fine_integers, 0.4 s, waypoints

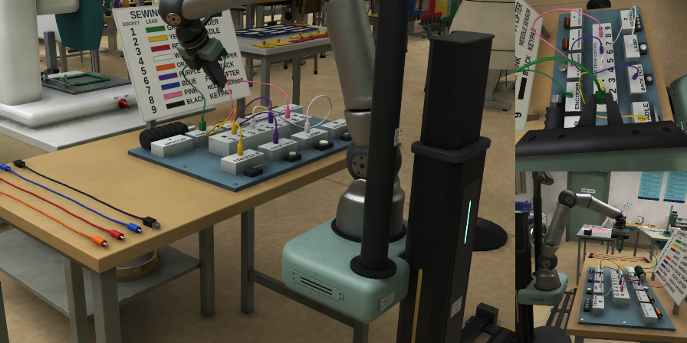R 471 34 206, 2 -60 -80, -100 -3 -1, 15. Base. Camera -645 1133 539, 63 -70 -34, -74 -67 1
47129,3420,20623,18838,-18317,6311,1479,0,0,0

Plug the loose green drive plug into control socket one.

46963,2857,12392,17152,-17234,7824,0,-2,20,3
